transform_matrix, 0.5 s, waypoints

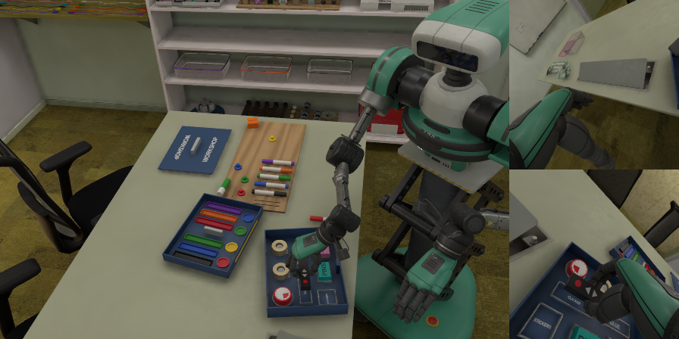R 601 -20 81, 0 -1 -100, 79 -61 1, 23, tips 15 29 124, 23 68 125, 6 68 125, -10 43 56, -22 42 51. L 552 295 245, 1 0 -100, -100 0 -1, 96, tips 15 12 123, 21 -106 124, 4 -106 125, -13 -107 122, -28 -104 102. Base. Camera 1216 642 1196, -45 -63 -63, -78 62 -6
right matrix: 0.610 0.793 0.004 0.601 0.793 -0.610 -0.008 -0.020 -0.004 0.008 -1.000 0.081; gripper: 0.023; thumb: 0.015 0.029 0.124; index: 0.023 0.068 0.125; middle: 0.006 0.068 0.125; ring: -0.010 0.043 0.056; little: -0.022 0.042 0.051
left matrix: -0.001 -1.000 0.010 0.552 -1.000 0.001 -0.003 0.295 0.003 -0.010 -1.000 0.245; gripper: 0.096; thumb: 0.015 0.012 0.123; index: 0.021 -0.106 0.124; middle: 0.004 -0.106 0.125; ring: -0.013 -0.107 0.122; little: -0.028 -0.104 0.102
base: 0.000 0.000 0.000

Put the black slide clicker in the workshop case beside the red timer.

right matrix: 0.607 0.795 0.008 0.602 0.795 -0.607 -0.001 -0.017 0.004 0.007 -1.000 0.068; gripper: 0.009; thumb: 0.017 0.043 0.121; index: 0.023 0.060 0.123; middle: 0.006 0.060 0.123; little: -0.021 0.041 0.051
left matrix: -0.001 -1.000 0.011 0.552 -1.000 0.001 -0.002 0.294 0.002 -0.011 -1.000 0.246
